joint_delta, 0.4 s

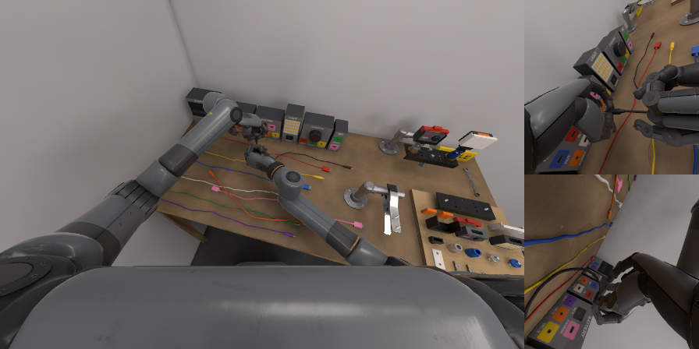R joints 5 23 -45 97 -57 -8 -6, 563 18 922, 99 1 -17, 0 100 2, 14, tips 24 24 124, 26 74 125, 6 35 77, -12 33 68. L joints 38 25 -35 87 56 -65 -17, 626 29 903, 0 -5 -100, -52 86 -4, 0, tips 16 -43 106, 25 -63 109, 6 -45 64, -14 -43 56. Torso joints 700. Base. Head 0 58. Camera 119 0 1440, 53 0 -85, 0 -100 0

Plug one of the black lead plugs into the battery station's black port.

R505504500497504506502501t500499500i500500500m500500500r500500500 L500499500499500500501501t503491495i499509496m500500500r500500500 B500500500
